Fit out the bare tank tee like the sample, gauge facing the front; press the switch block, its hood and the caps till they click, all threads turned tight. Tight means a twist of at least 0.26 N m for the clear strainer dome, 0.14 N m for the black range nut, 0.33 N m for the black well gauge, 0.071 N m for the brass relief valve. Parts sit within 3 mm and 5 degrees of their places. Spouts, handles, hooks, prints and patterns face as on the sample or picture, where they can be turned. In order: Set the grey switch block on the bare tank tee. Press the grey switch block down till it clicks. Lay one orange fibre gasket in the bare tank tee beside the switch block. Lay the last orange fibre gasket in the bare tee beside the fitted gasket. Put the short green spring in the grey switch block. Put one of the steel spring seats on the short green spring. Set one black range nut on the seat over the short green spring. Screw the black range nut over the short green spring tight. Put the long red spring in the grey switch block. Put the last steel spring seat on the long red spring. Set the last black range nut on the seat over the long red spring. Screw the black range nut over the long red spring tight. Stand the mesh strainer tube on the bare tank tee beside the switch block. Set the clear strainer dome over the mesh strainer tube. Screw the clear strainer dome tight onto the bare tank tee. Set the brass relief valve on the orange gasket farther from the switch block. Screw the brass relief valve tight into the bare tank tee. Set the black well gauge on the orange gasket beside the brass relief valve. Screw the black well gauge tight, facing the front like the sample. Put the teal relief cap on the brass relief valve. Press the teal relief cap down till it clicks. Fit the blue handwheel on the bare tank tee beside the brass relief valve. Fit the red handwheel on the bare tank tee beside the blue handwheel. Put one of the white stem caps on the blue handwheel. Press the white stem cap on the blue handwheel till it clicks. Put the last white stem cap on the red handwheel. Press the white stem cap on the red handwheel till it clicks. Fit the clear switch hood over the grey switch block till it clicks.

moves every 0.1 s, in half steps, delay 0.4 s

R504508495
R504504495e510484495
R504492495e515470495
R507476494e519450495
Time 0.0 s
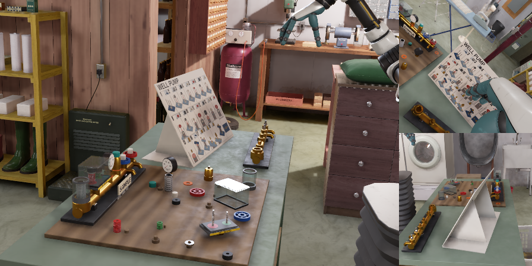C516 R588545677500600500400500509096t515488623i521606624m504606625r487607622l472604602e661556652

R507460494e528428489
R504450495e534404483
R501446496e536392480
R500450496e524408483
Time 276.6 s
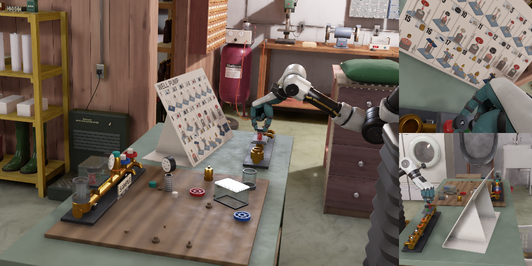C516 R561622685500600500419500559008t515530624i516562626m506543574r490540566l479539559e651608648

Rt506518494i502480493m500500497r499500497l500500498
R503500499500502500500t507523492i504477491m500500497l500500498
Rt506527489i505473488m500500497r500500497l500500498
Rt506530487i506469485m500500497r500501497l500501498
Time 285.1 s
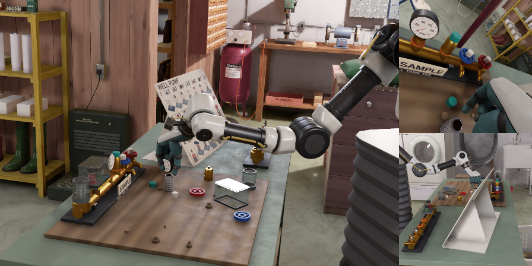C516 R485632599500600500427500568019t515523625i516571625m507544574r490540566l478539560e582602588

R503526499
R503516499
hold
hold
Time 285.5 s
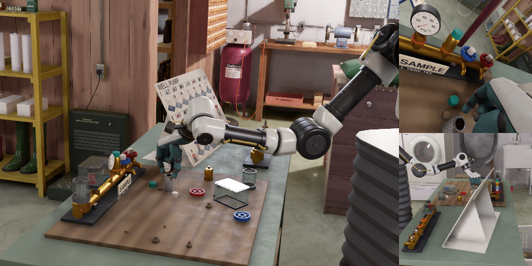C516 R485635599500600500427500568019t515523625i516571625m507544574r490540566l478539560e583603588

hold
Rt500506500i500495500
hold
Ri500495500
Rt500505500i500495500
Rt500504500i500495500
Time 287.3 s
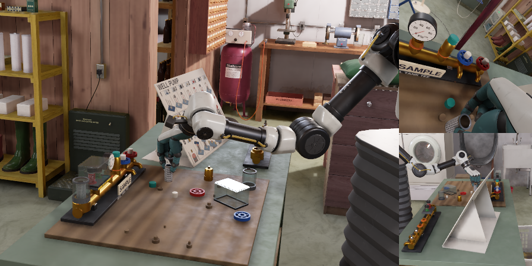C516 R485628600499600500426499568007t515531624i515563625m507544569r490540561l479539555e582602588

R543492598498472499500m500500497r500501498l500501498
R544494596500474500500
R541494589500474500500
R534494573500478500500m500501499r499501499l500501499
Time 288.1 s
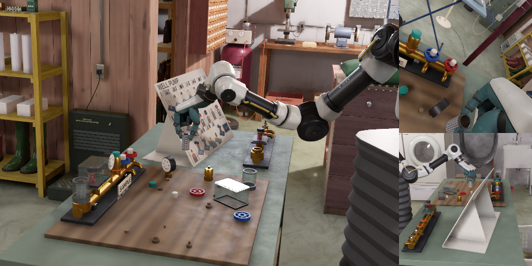C516 R498614629500600500410500543007t515531624i515563625m507544563r490542556l478541551e594599630

hold
hold
hold
R501500498 B499500499
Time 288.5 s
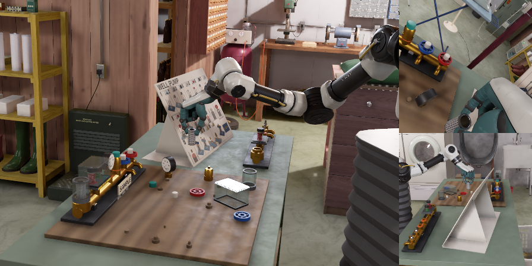C516 R501613637500600500407500536008t515531624i515563625m507545563r489542556l478542551e600592644

B491501493
B477502483
B463504471
R518492503499500502500 B452505463
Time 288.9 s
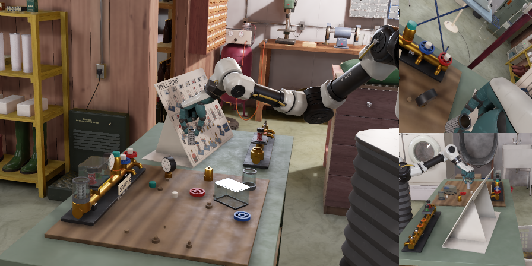C516 R501614637500600500406500535008t515531624i515563625m507545563r489542556l478542551e600592644

B445506458
B446506458
B453506462
B464505471
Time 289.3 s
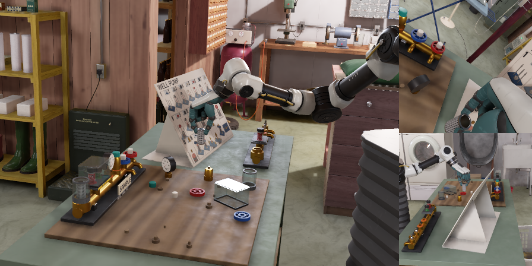C516 R512614645501600500408500540008t515531624i515563625m507545563r489542556l478542551e614591649

B479503483
hold
hold
R493506502
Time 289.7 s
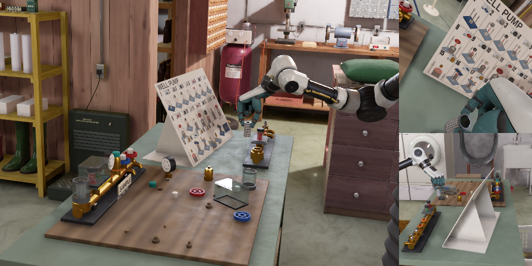C516 R552613666500600500414500551008t515531624i515563625m507545563r489542556l478542551e648592655

hold
hold
hold
hold
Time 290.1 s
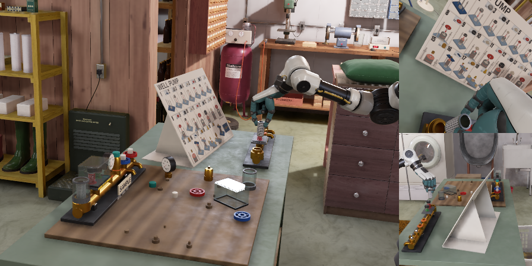C516 R559613669500600500416500554008t515531624i515563625m507545563r489542556l478542551e656593655

hold
hold
R494522498
R494540500
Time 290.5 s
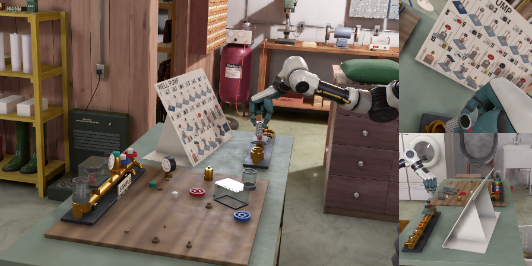C516 R558614669500600500416500554008t515531624i515563625m507545563r489542556l478542551e657592656

R496548499
R498542499
R499528497
hold
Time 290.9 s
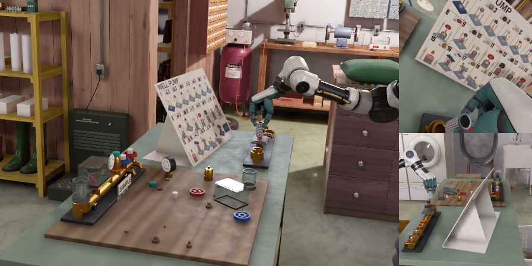C516 R559614669500600500416500554008t515531624i515563625m507545563r489542556l478542551e657592656

hold
hold
R503502499
R505504498502502501500
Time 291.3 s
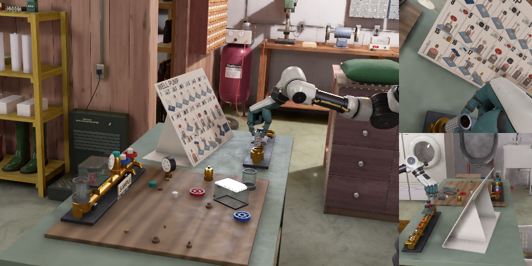C516 R558623669500600500416500554008t515531624i515563625m507545563r489542556l478542551e657596652

R505508498
R503510497
R501512496
R501510498
R501510498
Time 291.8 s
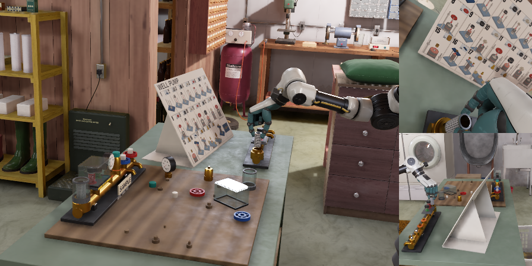C516 R558623669500600500416500554008t515531624i515563625m507545563r489542556l478542551e657596652

R501510498
R501512498
R501510498
R501508498
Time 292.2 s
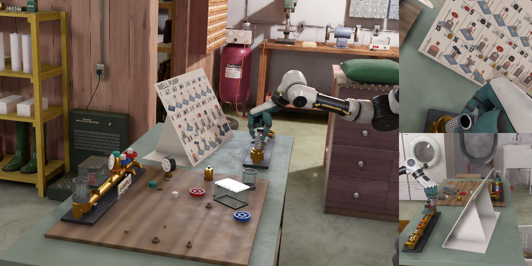C516 R558625669500600501416500554008t515531624i515563625m507545563r489542556l478542551e658597651

hold
hold
hold
Rt501507498i501493498
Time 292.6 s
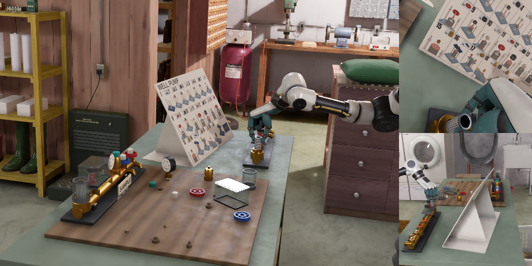C516 R558627669500600501416500554008t515531624i515563625m507545563r489542556l478542551e658598650

Rt500499500i500499500
Rt500498500i500502500
R501498498t500496500i500504500
R500486496t500496500i500505500
R498470493500498500500t500496500i500503500m500500501
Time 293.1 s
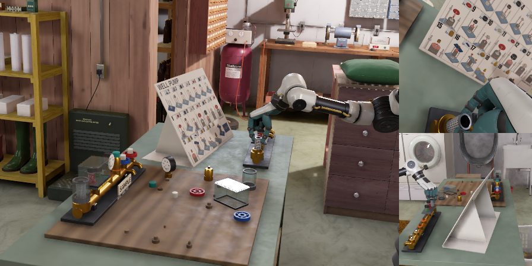C516 R558627669500600501416500554008t515531624i515564625m507545563r489542556l478542551e658598650

R496460481500490500500m500499505r501498503l500499501
R494458466500478500500m500498507r500498506l501498505
R489472446500468500500i500501500m499498508r500499505l501499504
R486488432500464500500m499500506r500500503l501499506
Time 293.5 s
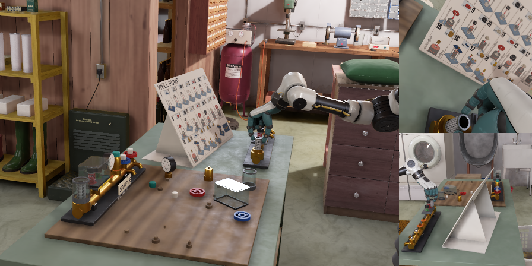C516 R558626669500600500416500554015t515526624i515568625m507545563r489542556l478542551e658598650

R485498423498462499500r500501504
R484500421498462499500l500499504
R483500423500462500500m500500502r500500502
R483502423500462500500r500500502
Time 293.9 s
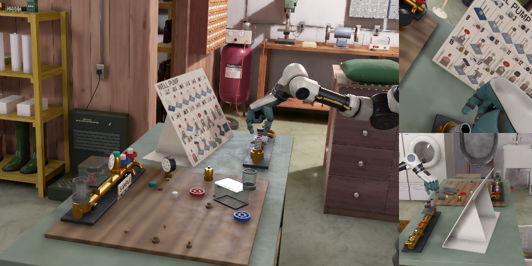C516 R557619661500600501408500540016t514525624i515569625m506543571r490541561l478540555e657596652

R484502425500462500500
R484500425499462502500r500499501
R485500423499462502500
R487502424500464500500
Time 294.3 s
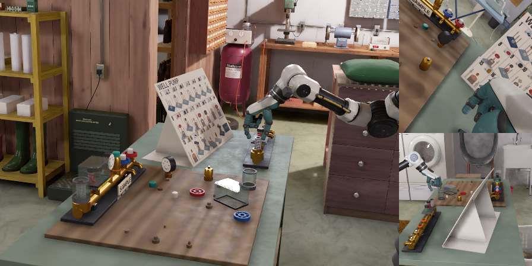C516 R554618648500600500402500518017t514525624i515570625m506543573r490541564l478539559e652601644

R485502423498462499500
R485502423498462499500
R485508428500464500500
R487518433500466500500
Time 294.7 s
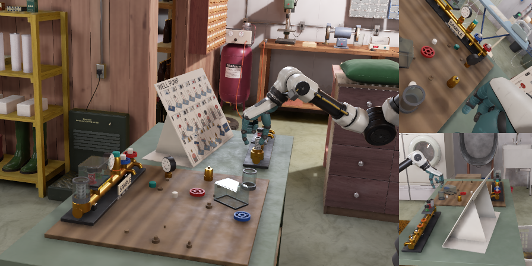C516 R550618631500600500401500488017t514525624i515570625m506543574r490540566l478539560e647604635

R491532451500474500500
R496540473500486500500
R500530489
hold
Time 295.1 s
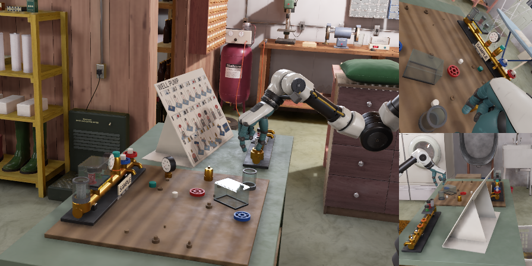C516 R547619618500600500406500466017t514525624i515570625m506543574r490540566l478539560e641606624

hold
hold
hold
R504520495t501488500i500511500
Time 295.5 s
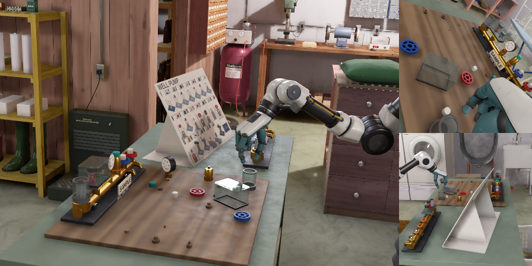C516 R545625611501600500411500454017t514525624i515570625m506543574r490540566l478539560e639607618

R507536494
R507532494
R501512496501500503500
hold
hold
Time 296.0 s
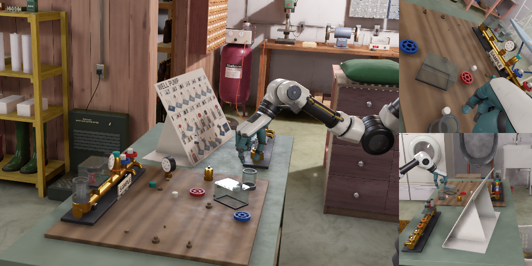C516 R545626611500600500411500454020t515522624i515572626m506543574r490540566l478539560e640607618

hold
R503512499
R503524497
R503530497498500499500
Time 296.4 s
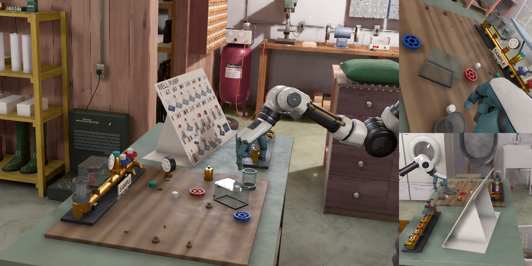C516 R546630611500600500411500454034t515513624i515581625m506543574r490540566l478539560e641609617

R501524498
R500514500
R501506498
hold
hold
